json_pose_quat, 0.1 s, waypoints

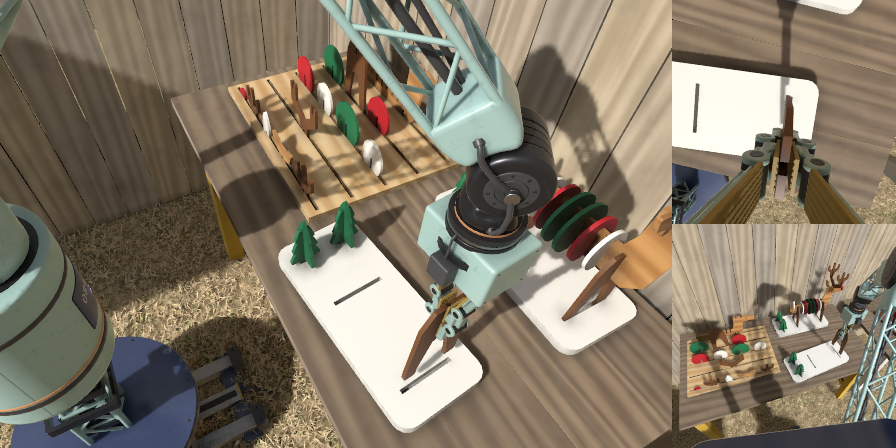R 663 -450 207, 0 2 -100, 10 -99 -2, 7. Base. Camera 336 -698 875, 31 57 -76, 89 -46 1
{"arm": {"position": [0.663, -0.450, 0.207], "rotation": [0.009, -0.999, -0.051, 0.001], "gripper": 0.007}, "base": [0.000, 0.000, 0.000]}

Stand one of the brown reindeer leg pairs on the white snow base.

{"arm": {"position": [0.660, -0.455, 0.179], "rotation": [0.001, -0.999, -0.053, 0.003], "gripper": 0.000}}
